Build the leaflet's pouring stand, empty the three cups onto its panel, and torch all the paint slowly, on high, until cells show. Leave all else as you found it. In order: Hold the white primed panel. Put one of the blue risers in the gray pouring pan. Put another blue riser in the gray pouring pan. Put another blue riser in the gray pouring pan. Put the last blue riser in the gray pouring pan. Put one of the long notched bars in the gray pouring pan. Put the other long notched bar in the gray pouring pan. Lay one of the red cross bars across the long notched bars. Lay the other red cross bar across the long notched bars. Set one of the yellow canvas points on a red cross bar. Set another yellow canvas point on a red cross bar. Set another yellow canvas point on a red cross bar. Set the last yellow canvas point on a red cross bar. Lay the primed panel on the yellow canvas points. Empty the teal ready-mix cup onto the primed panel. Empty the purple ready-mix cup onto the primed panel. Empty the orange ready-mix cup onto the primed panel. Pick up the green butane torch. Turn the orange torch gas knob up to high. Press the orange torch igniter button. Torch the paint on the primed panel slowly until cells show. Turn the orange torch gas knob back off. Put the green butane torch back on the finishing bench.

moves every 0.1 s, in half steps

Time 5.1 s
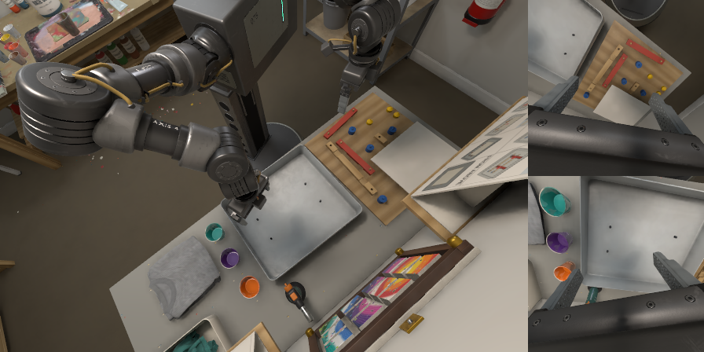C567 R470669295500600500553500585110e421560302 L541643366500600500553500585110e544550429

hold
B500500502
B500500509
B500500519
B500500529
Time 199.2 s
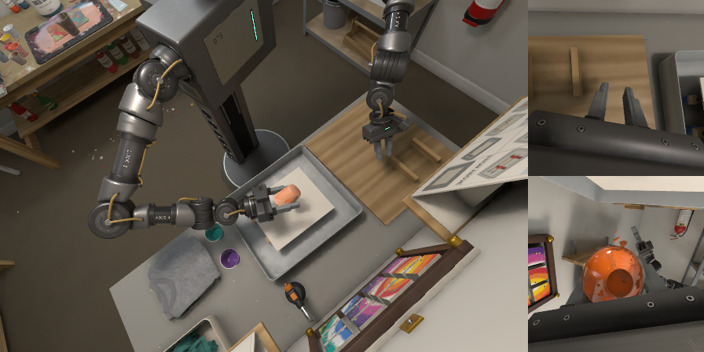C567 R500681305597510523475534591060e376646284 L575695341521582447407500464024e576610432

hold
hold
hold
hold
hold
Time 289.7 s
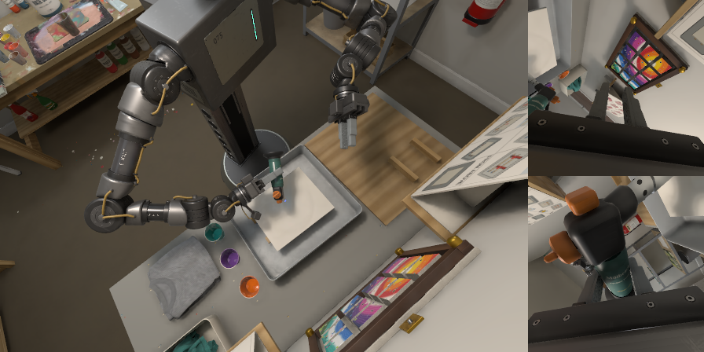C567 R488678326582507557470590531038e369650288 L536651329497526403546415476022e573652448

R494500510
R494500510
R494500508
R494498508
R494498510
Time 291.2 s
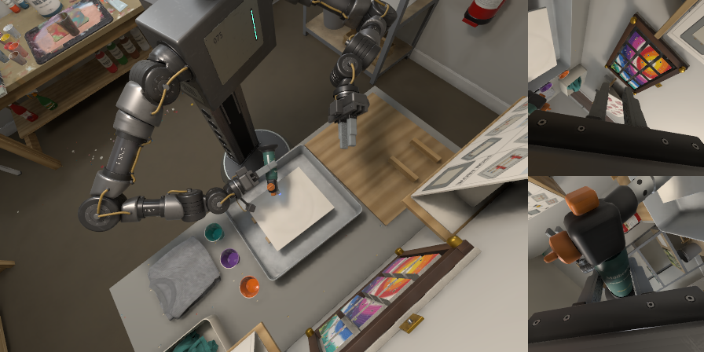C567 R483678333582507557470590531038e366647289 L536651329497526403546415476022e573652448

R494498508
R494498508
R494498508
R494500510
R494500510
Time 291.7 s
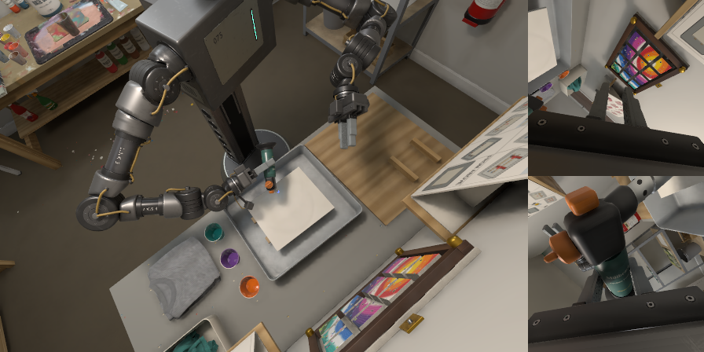C567 R482678334582507557470590531038e365647289 L536651329497526403546415476022e573652448

R494500508
R494498508
R494498508
R494498510
R494500510
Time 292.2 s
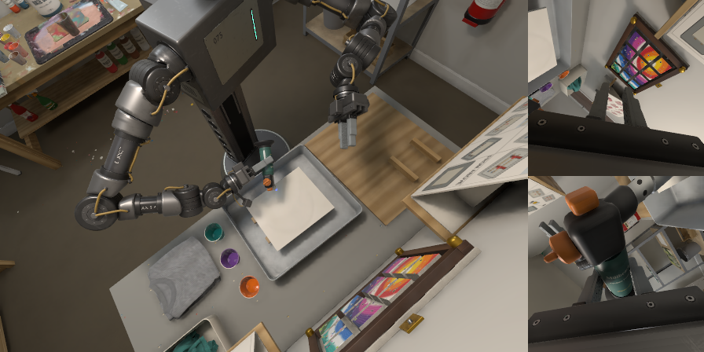C567 R480678337582507557470590531038e364646290 L536651329497526403546415476022e573652448

R494500508
R494498508
R492498508
R492500510
R494500510
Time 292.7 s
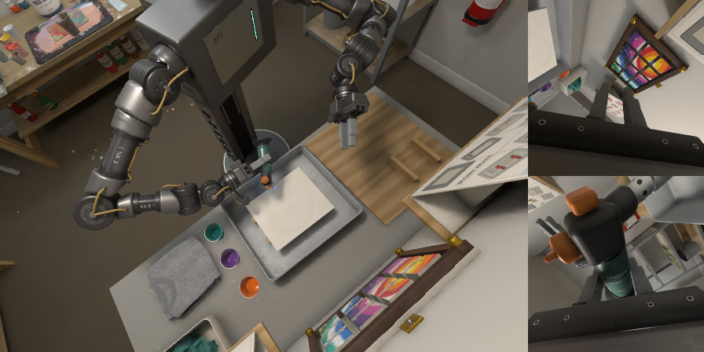C567 R478678339582507557470590531038e363645290 L536651329497526403546415476022e573652448

R494498510
R494498508
R494500508
R494500508
R494498508
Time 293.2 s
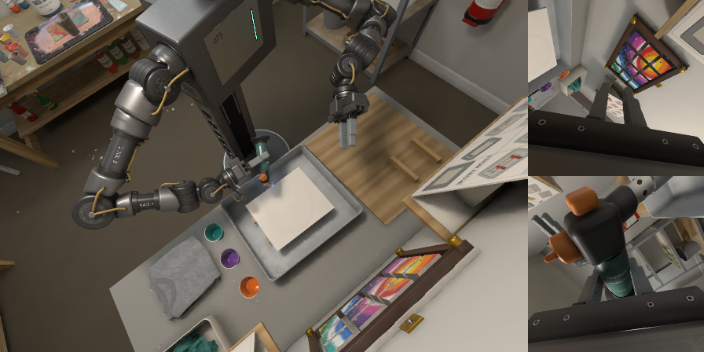C567 R477678341582507557470590531038e362645290 L536651329497526403546415476022e573652448

R494498510
R494498510
R494500508
R494500508
R494500508
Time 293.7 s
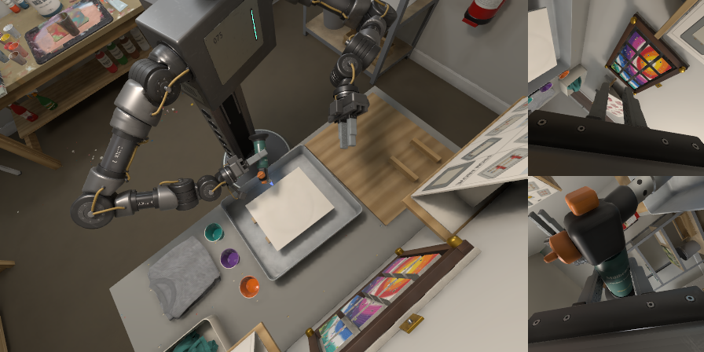C567 R475678343582507557470590531038e361645291 L536651329497526403546415476022e573652448

R494498508
R494498508
R488498506
R482500502
R486500500
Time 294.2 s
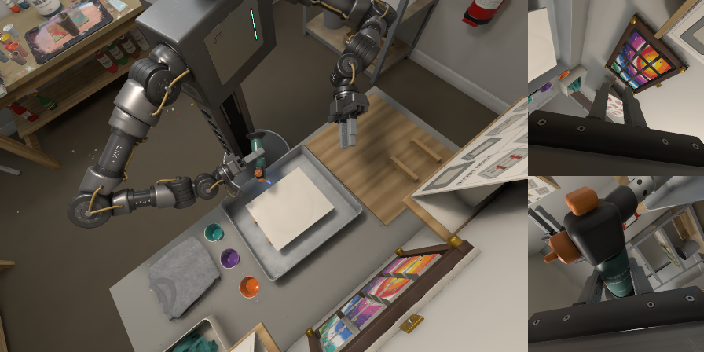C567 R472678345582508557470590531038e360643291 L536651329497526403546415476022e573652448

hold
hold
hold
R498498492
R494498482
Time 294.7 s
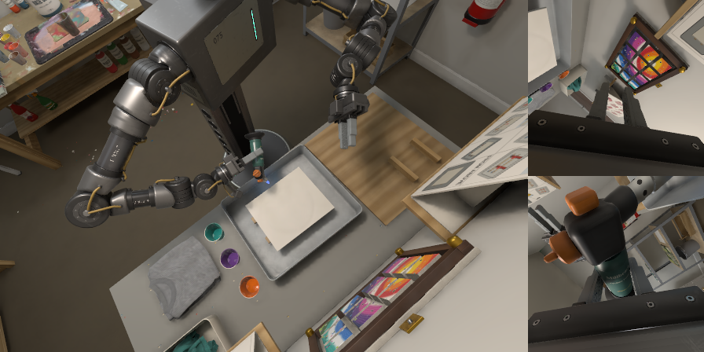C567 R471678344582507557470590531038e359642291 L537651329497526403546415476022e573652448

R498500482
R504500488
R506498492
R506498494
R506498494
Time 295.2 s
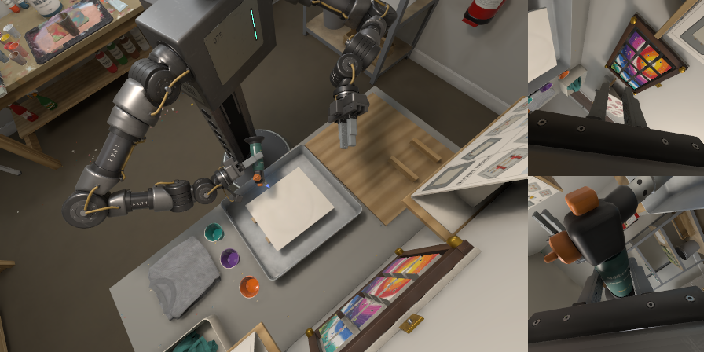C567 R472678341582507557470590531038e359641290 L536651329497526403546415476022e573652448

R506500492
R506500492
R506498492
R506498492
R506498492
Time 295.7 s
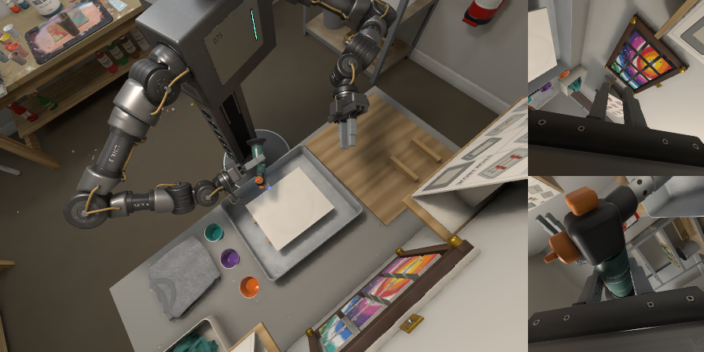C567 R474678338582507557470590531038e360641290 L536651329497526403546415476022e573652448

R506500494
R506500492
R506500492
R506498492
R506498494
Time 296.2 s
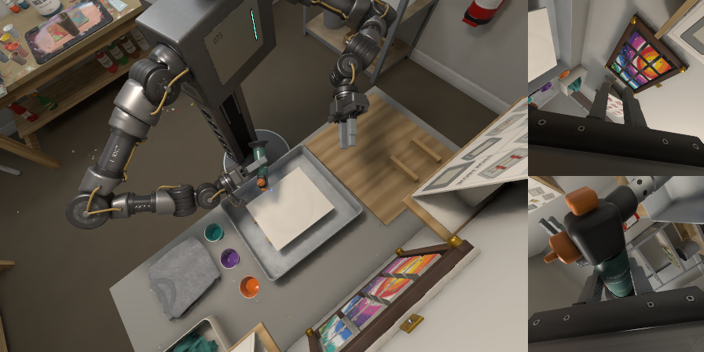C567 R475678336582507557470590531038e361642290 L536651329497526403546415476022e573652448

R504498494
R504500492
R506500492
R506498492
R506498492
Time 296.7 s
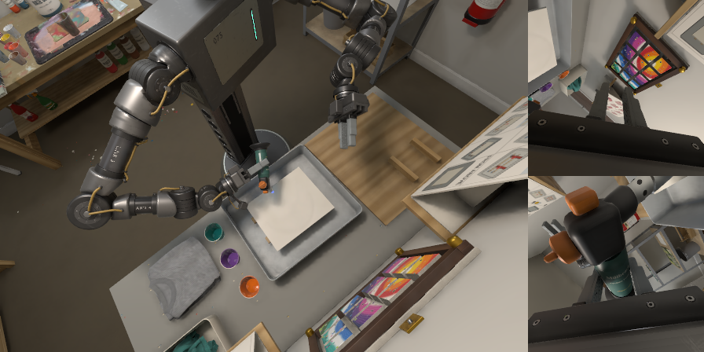C567 R476678335582507557470590531038e362643290 L536651329497526403546415476022e573652448

R506498492
R506498494
R506500494
R506500492
R506500492
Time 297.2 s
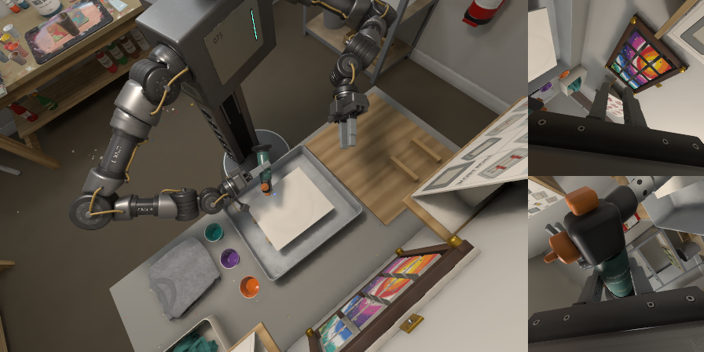C567 R478678332582507557470590531038e363644289 L536651329497526403546415476022e573652448

R506498492
R506498492
R506498492
R506500492
R504500492
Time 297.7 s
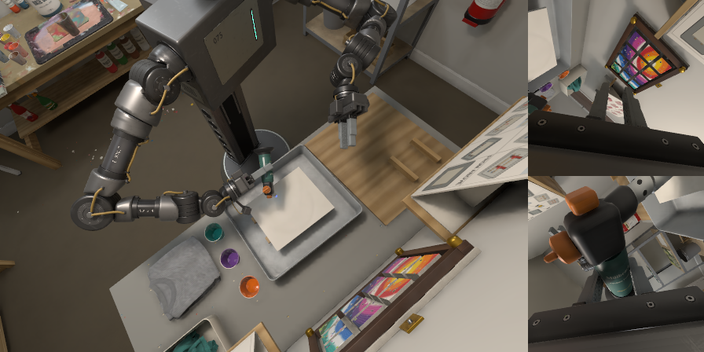C567 R480678330582507557470590531038e364644289 L536651329497526403546415476022e573652448

R504498494
R506498494
R506498494
R506500492
R506500492
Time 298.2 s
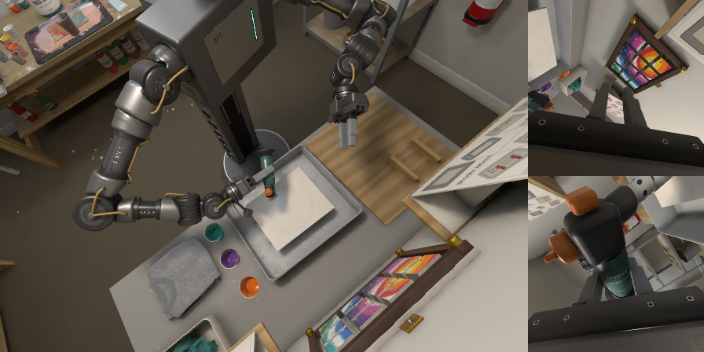C567 R481678328582507557470590531038e365645289 L536651329497526403546415476022e573652448

R506498492
R506498492
R506498492
R506500494
R506500494
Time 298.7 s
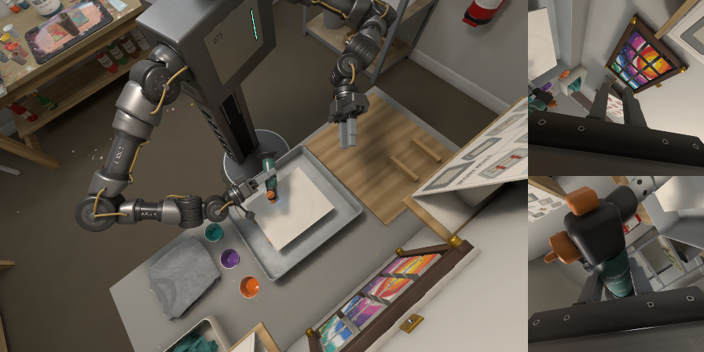C567 R483678326582507557470590531038e366646288 L536651329497526403546415476022e573652448

R506500492
R504498492
R504498492
R506498494
R506498494
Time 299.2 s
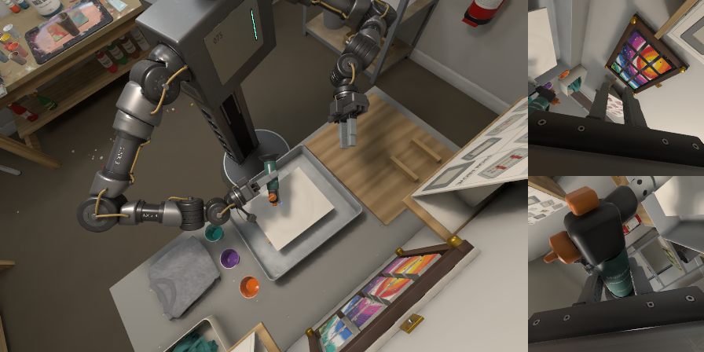C567 R484678324582507557470590531038e367646288 L536651329497526403546415476022e573652448

R506500492
R506500492
R506500492
R506498492
R506498492
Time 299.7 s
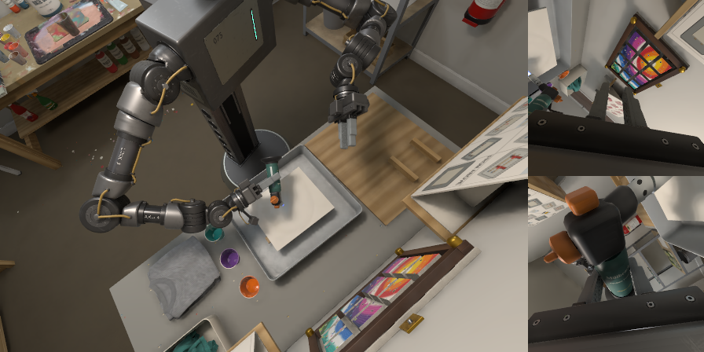C567 R486678322582507557470590531038e368647288 L536651329497526403546415476022e573652448

R506498492
R506498492
R506498494
R504500494
R502500496
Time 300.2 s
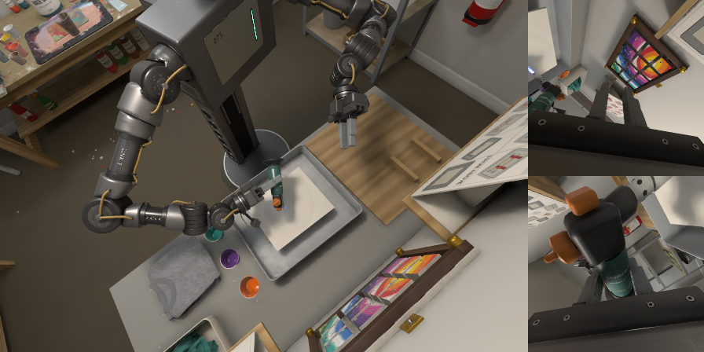C567 R487678320582507557470590531038e369648288 L536651329497526403546415476022e573652448

hold
hold
R506498494
R510498488
R510498488
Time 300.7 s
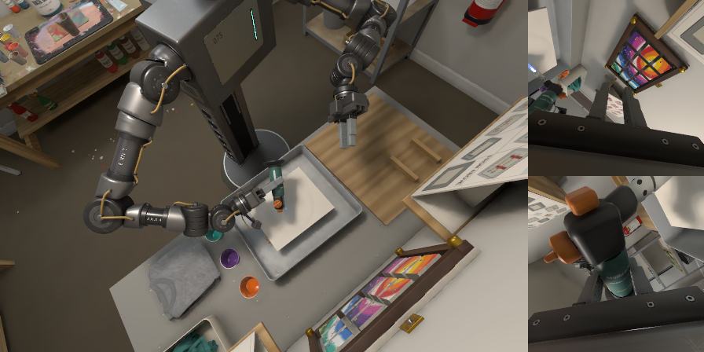C567 R488678318582507557470590531038e370649287 L536651329497526403546415476022e573652448

R506500490
R504500492
R504498492
R506498494
R506498494
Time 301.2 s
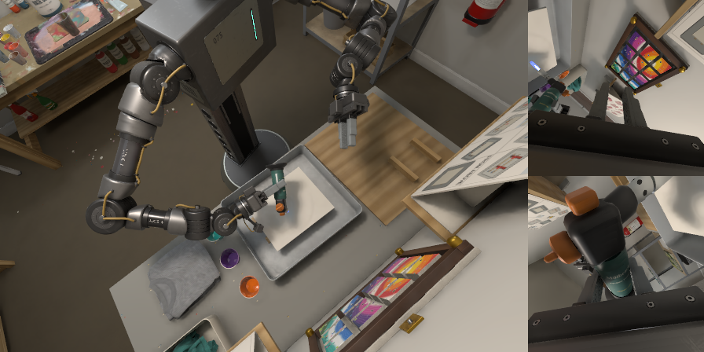C567 R490678316582507557470590531038e372649287 L536651329497526403546415476022e573652448

R506500492
R506498492
R506498492
R506498492
R506500494
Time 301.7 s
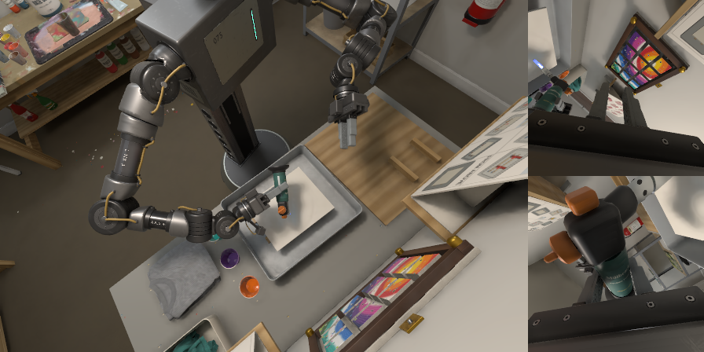C567 R492678314582507557470590531038e373650287 L536651329497526403546415476022e573652448

R506500494
R506500492
R506498492
R506498492
R506498492
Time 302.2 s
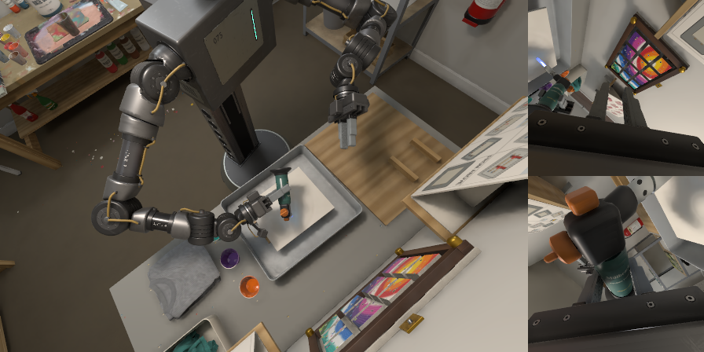C567 R493678311582507557470590531038e375651286 L536651329497526403546415476022e573652448

R506500492
R506500494
R506498494
R504498492
R504498492
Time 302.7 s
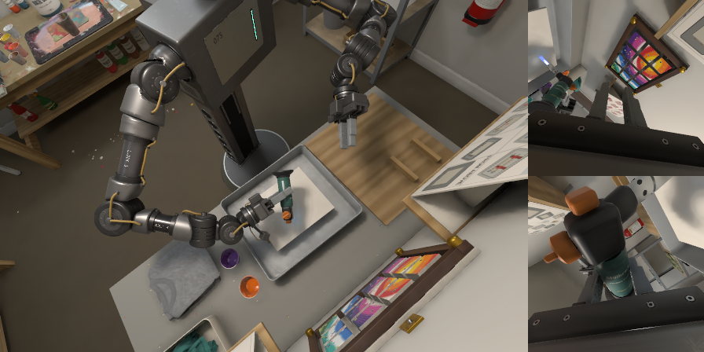C567 R495678309582507557470590531038e376651286 L536651329497526403546415476022e573652448

R506500492
R506498492
R506498492
R506498494
R506500494
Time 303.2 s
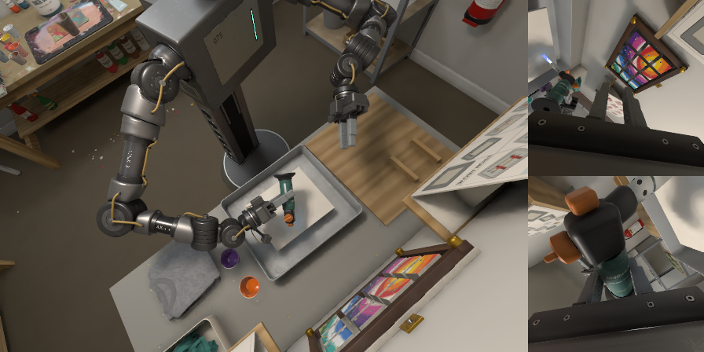C567 R496678307582507557470590531038e378652285 L536651329497526403546415476022e573652448

R506500492
R506498492
R506498494
R506498494
R504500492
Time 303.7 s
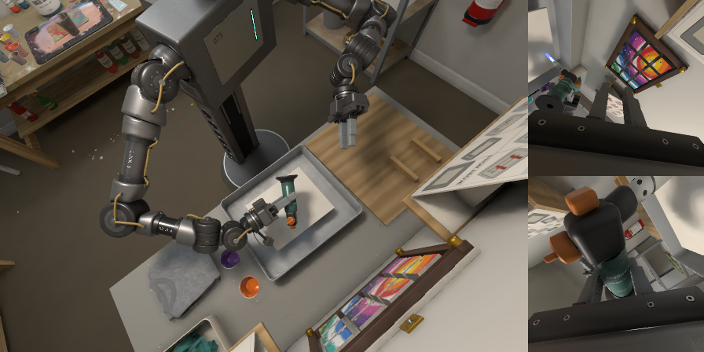C567 R498678306582507557470590531038e380652285 L536651329497526403546415476022e573652448

R504498492
R506498492
R506498492
R506500492
R506500494
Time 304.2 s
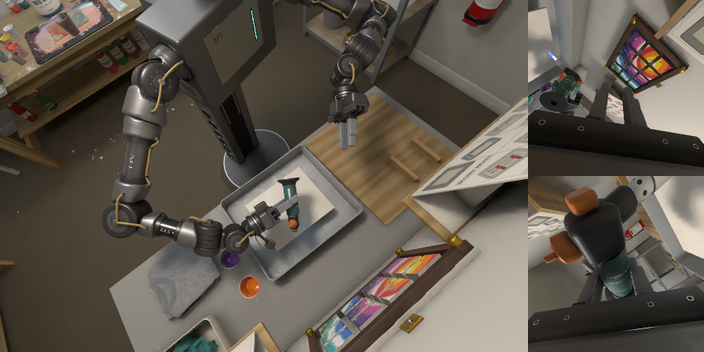C567 R499678303582507557470590531038e382653285 L536651329497526403546415476022e573652448

R506498494
R506498492
R506498492
R506500492
R504500494
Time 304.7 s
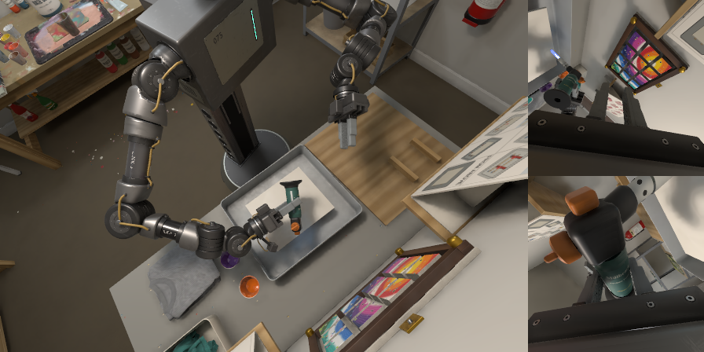C567 R501678301582507557470590531038e383653284 L536651329497526403546415476022e573652448

R504498494
R506498492
R506498492
R506498492
R506500492
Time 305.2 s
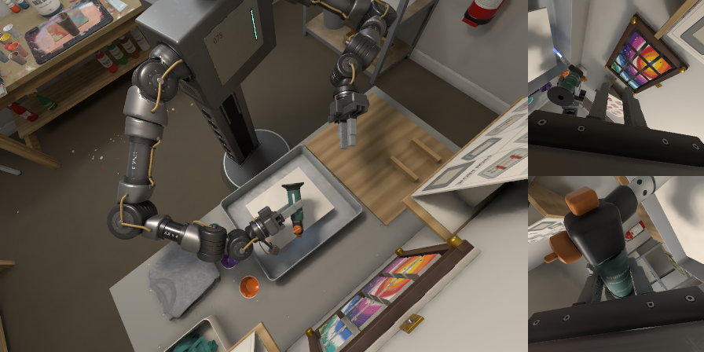C567 R502678299582507557470590531038e385653284 L536651329497526403546415476022e573652448

R506500492
R504500492
R500498490
R494498486
R494498488
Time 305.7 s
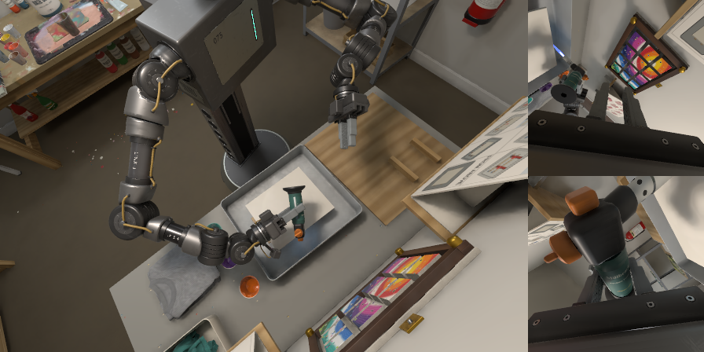C567 R503678296582507557470590531038e386653283 L536651329497526403546415476022e573652448

hold
hold
hold
hold
R488498504
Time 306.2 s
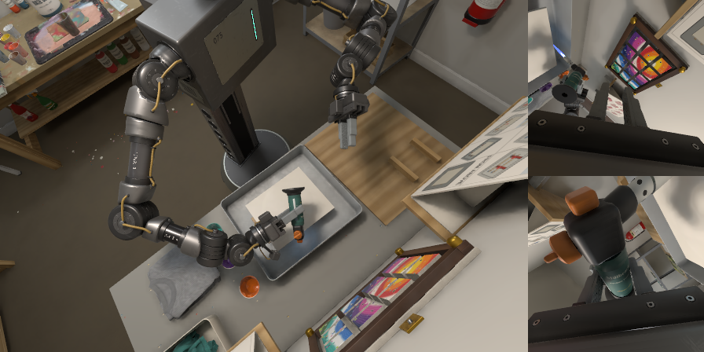C567 R503678295582507557470590531038e386653283 L536651329497526403546415476022e573652448

R480498504
R480498506
R488500508
R494500510
R496498508
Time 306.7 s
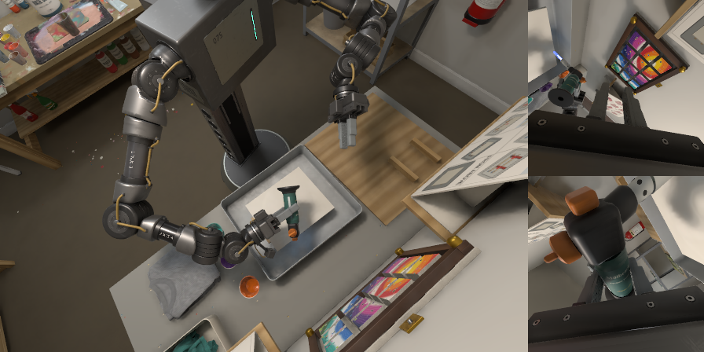C567 R499678297582507557470590531038e383652284 L536651329497526403546415476022e573652448

R494498508
R494498508
R494500508
R494500508
R494498508
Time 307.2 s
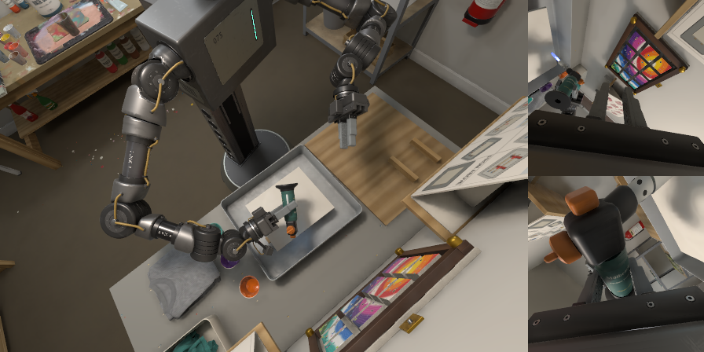C567 R498678299582507557470590531038e381652284 L536651329497526403546415476022e573652448

R494498508
R494498510
R494500510
R494500510
R494500508
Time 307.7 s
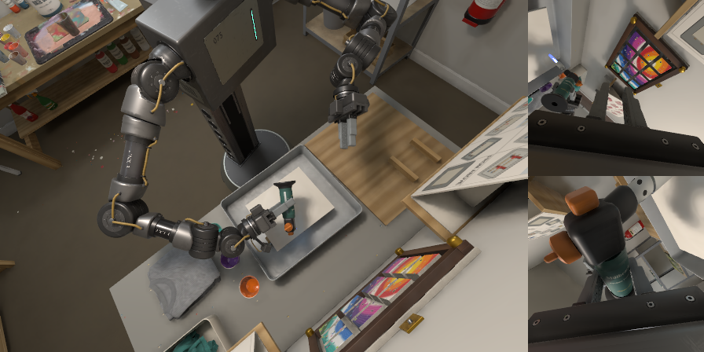C567 R496678301582507557470590531038e379651285 L536651329497526403546415476022e573652448

R494498508
R494498510
R494498510
R494498508
R494498508e494492498
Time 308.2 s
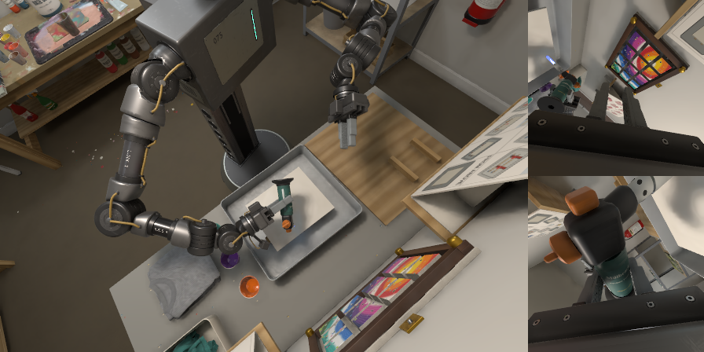C567 R495678303582508557470590531038e377651285 L536651329497526403546415476022e573652448

R494498508e494492498
R494500508e494496500
R494500510e494498502
R492500510
R492498510
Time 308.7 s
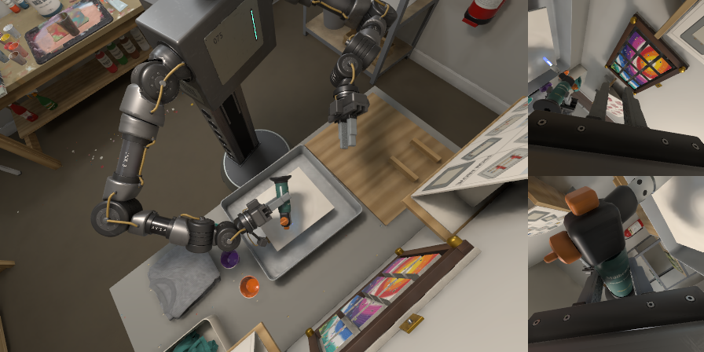C567 R493678305582507557470590531038e375649285 L536651329497526403546415476022e573652448

R494498508
R494498508
R494500508
R494500510
R494498510
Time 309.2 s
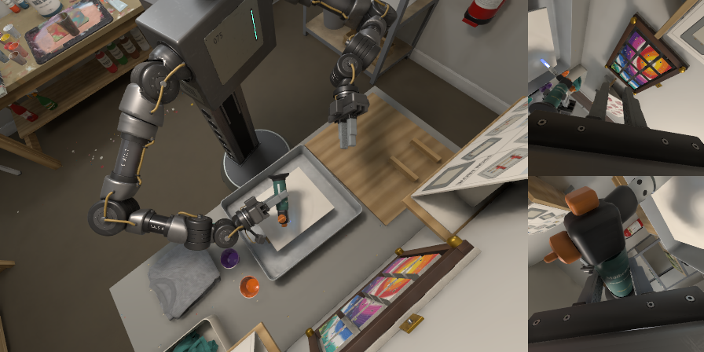C567 R491679307582507557470590531038e374649286 L536651329497526403546415476022e573652448

R494498508
R494498508
R494498510
R494498510
R494500508
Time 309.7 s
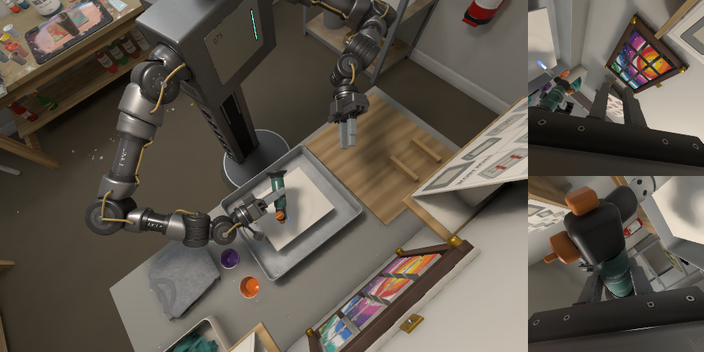C567 R490678310582507557470590531038e372648286 L536651329497526403546415476022e573652448

R494500508
R494498508
R494498508
R494500508
R494500510
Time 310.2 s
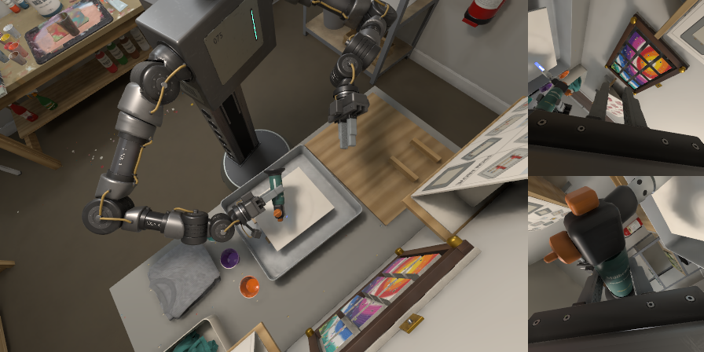C567 R488678311582507557470590531038e371647287 L536651329497526403546415476022e573652448

R494498510
R494498510
R494498508
R494500508
R494500508
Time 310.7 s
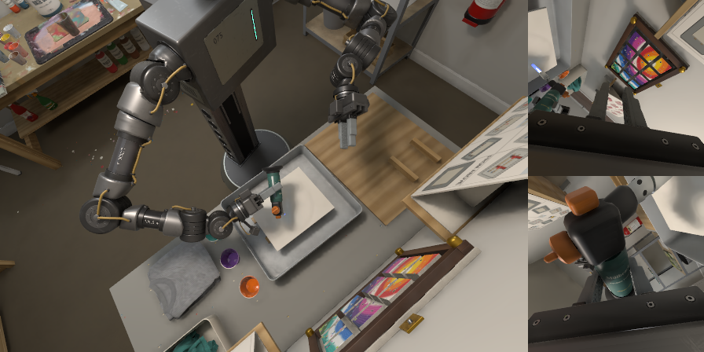C567 R487678314582507557470590531038e369647287 L536651329497526403546415476022e573652448

R494500508
R494498508
R494498510
R494498510
R494498508
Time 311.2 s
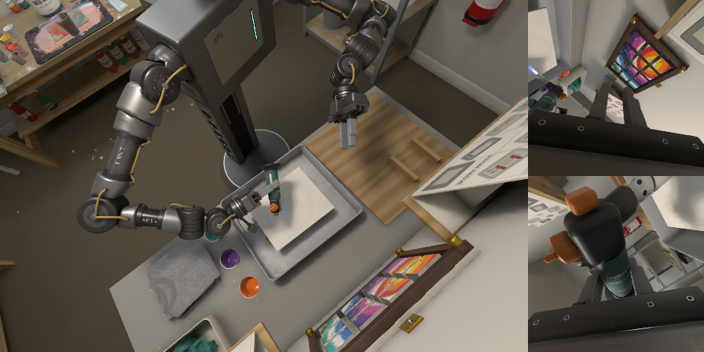C567 R485678316582508557470590531038e368646287 L536651329497526403546415476022e573652448

R494498508
R494500510
R494500510
hold
hold
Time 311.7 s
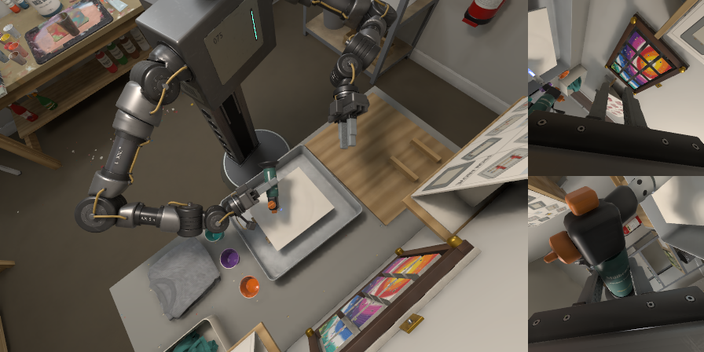C567 R484678318582507557470590531038e367645288 L536651329497526403546415476022e573652448

hold
R496498506
R490498514
R490500514
R492500512
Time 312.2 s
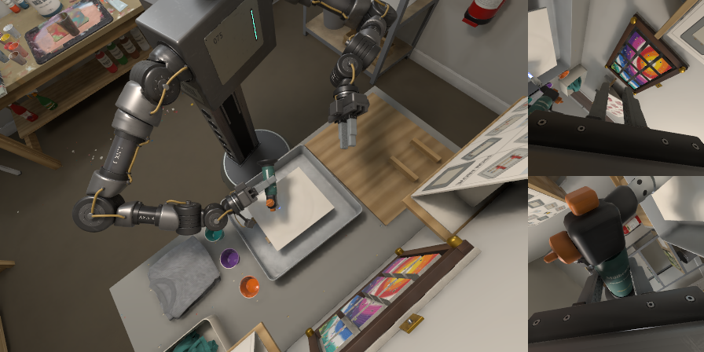C567 R482678320582508557470590531038e366644288 L536651329497526403546415476022e573652448

R494498510
R494498508
R494500508
R494500510
R494498510
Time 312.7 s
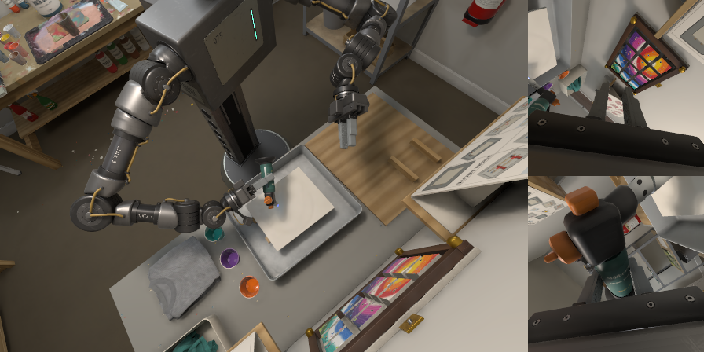C567 R481678322582507557470590531038e364643288 L536651329497526403546415476022e573652448

R494498508
R494500508
R494500508
R494498508
R494498510
